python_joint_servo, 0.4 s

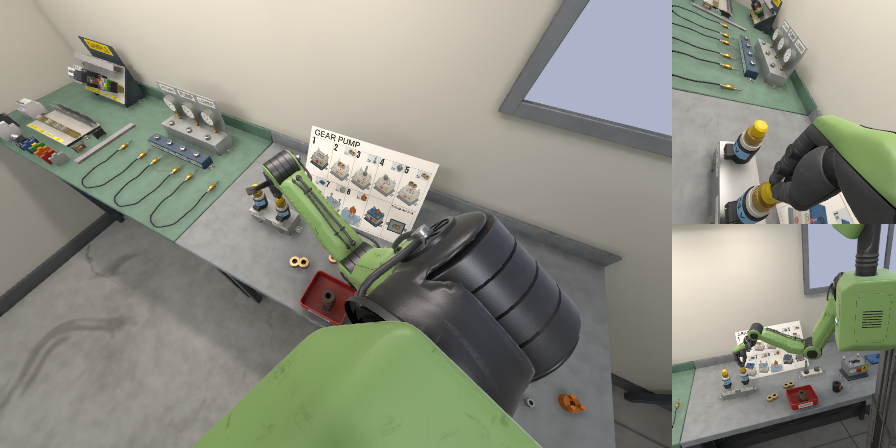R joints 20 11 97 -81 17, 582 -249 1061, 1 0 -100, 95 -30 0, 0, tips 15 41 124, 24 50 125, 6 51 125, -10 40 66. Torso joints 917. Head -43 58. Camera 101 -47 1658, 39 -36 -84, -68 -73 0
arm.servo_j([0.343, 0.188, 1.692, -1.411, 0.301])
arm.gripper.move(0.000)
arm.move_thumb(0.015, 0.041, 0.124)
arm.move_index(0.024, 0.050, 0.125)
arm.move_middle(0.006, 0.051, 0.125)
arm.move_ring(-0.010, 0.040, 0.066)
torso.move(0.917)
head.move(-0.750, 1.006)

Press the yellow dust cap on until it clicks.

arm.servo_j([0.339, 0.185, 1.649, -1.374, 0.291])
arm.move_thumb(0.016, 0.054, 0.119)
arm.move_index(0.022, 0.043, 0.123)
arm.move_middle(0.006, 0.046, 0.122)
arm.move_ring(-0.010, 0.040, 0.061)
head.move(-0.748, 1.006)
